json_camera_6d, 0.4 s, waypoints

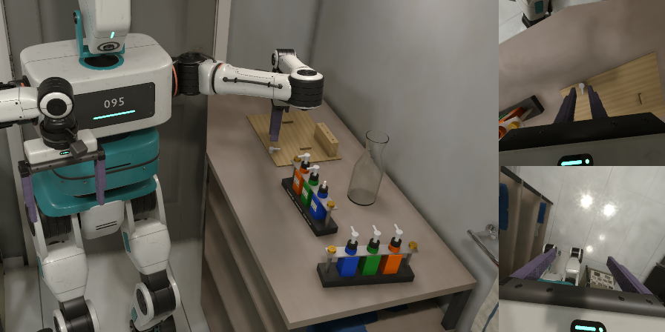R -378 83 1242, -10 80 59, -87 22 -45, 128. L 77 -100 1886, -10 81 58, -7 -58 81, 28. Base. Camera 1088, 10 -81 -58
{"right": {"position": [-0.378, 0.083, 1.242], "rotation": [0.491, 0.551, -0.675, -0.866, 0.221, -0.449], "gripper": 0.128}, "left": {"position": [0.077, -0.100, 1.886], "rotation": [-0.993, -0.038, -0.114, -0.070, -0.583, 0.810], "gripper": 0.028}, "base": [0.000, 0.000, 0.000]}

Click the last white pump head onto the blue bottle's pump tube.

{"right": {"position": [-0.378, 0.084, 1.242], "rotation": [0.491, 0.551, -0.675, -0.866, 0.220, -0.450], "gripper": 0.128}, "left": {"position": [0.071, -0.060, 1.914], "rotation": [-0.993, -0.040, -0.115, -0.070, -0.589, 0.805], "gripper": 0.028}, "base": [0.000, 0.000, 0.000]}
